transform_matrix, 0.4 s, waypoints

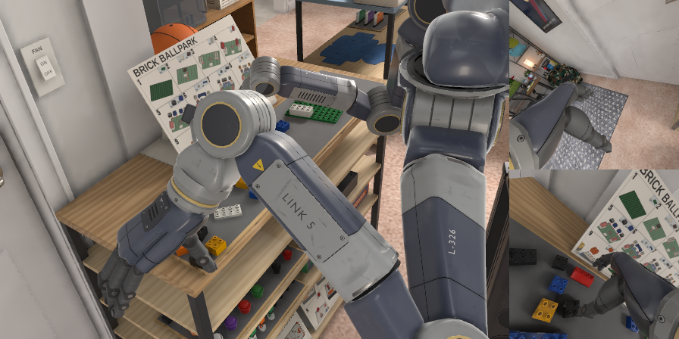R 537 -188 79, 0 -1 -100, 94 -34 0, 89, tips 15 -5 124, 24 99 125, 6 99 125, -10 40 66, -22 39 59. L 402 411 296, 0 0 -100, -82 -57 0, 96, tips 15 12 123, 21 -106 124, 4 -106 125, -13 -107 122, -28 -104 102. Base. Camera 144 747 755, 27 -75 -60, -96 -28 -9
right matrix: 0.339 0.941 0.000 0.537 0.941 -0.339 -0.006 -0.188 -0.006 0.002 -1.000 0.079; gripper: 0.089; thumb: 0.015 -0.005 0.124; index: 0.024 0.099 0.125; middle: 0.006 0.099 0.125; ring: -0.010 0.040 0.066; little: -0.022 0.039 0.059
left matrix: 0.565 -0.825 0.003 0.402 -0.825 -0.565 -0.001 0.411 0.002 -0.002 -1.000 0.296; gripper: 0.096; thumb: 0.015 0.012 0.123; index: 0.021 -0.106 0.124; middle: 0.004 -0.106 0.125; ring: -0.013 -0.107 0.122; little: -0.028 -0.104 0.102
base: 0.000 0.000 0.000

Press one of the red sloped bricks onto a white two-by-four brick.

right matrix: -0.107 0.994 -0.001 0.586 0.994 0.107 -0.004 -0.046 -0.004 -0.002 -1.000 0.075; index: 0.023 0.099 0.125; middle: 0.006 0.098 0.126; little: -0.021 0.039 0.059
left matrix: 0.565 -0.825 0.002 0.402 -0.825 -0.565 0.000 0.411 0.002 -0.002 -1.000 0.296
